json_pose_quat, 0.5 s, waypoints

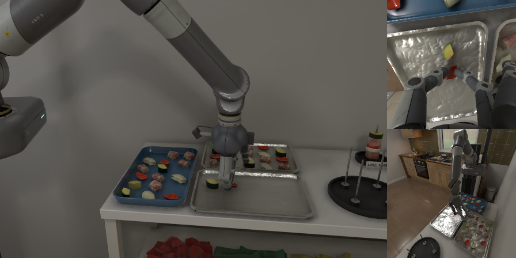R 676 -34 33, 3 7 -100, 44 89 7, 12, tips 0 -19 175, 30 116 164, 0 16 178, -30 116 164. Base. Camera 455 -827 491, 14 93 -35, 99 -15 -1
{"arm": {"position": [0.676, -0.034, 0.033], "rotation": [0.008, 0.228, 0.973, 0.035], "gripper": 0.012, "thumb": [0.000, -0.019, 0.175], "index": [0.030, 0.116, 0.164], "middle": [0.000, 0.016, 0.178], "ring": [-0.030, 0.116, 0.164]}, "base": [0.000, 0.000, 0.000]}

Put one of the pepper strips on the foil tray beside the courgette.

{"arm": {"position": [0.676, -0.033, 0.033], "gripper": 0.020, "thumb": [0.000, -0.023, 0.175], "index": [0.030, 0.119, 0.162], "middle": [0.000, 0.020, 0.178], "ring": [-0.030, 0.119, 0.163]}}
